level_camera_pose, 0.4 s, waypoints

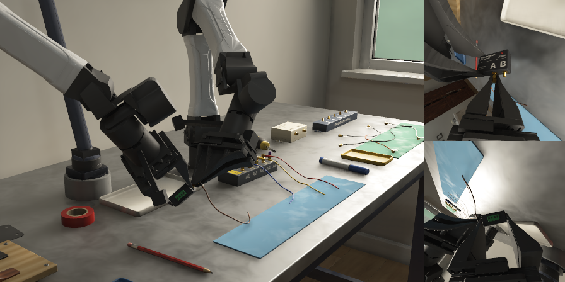R -59 348 890, 42 73 54, -78 59 -20, 45. L -28 338 934, -33 72 -60, 44 69 58, 8. Camera 417, 0 27 96, 100 0 0
R485587473542573554422559480045 L493585484467572440544569558008

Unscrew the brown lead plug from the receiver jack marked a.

R486586473542572554422560480035 L493584484476594476500525597004
